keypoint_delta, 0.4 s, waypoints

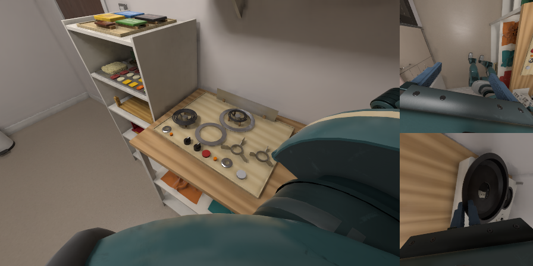R 630 408 331, 58 81 -6, 81 -58 -9, 10. L -413 70 0, 0 100 0, 83 0 56, 110. Base. Head -34 46. Camera 563, 0 72 70, 100 0 0

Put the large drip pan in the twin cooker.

R554531470507494484490505482 L500500500 B500500500
